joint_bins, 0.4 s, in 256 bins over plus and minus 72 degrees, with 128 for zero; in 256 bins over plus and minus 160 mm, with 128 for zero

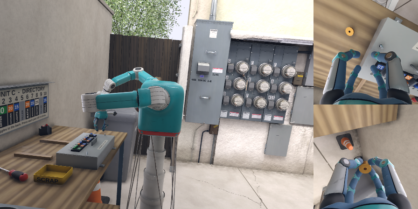R joints 94 83 -102 114 -108 58 -63, 502 -386 182, 44 -11 -89, 44 -84 32, 20, tips 0 -18 123, 16 0 123, 0 16 123, -18 0 122. L joints 80 22 -75 99 -103 85 -113, 383 -9 107, 5 -5 -100, -90 43 -7, 38, tips 0 26 123, 26 0 123, 0 -26 123, -26 0 123. Torso joints 500. Base. Camera 51 1288 521, -2 -99 -17, -100 0 9

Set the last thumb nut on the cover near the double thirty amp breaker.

128 128 128 128 128 128 128 12 128 128 128 128 128 128 128 128 128 128 128 128 129 105 126 106 128 131 159 78 128 128 128 128 128 128 128 128 128 128 128 128 128 128 128 128
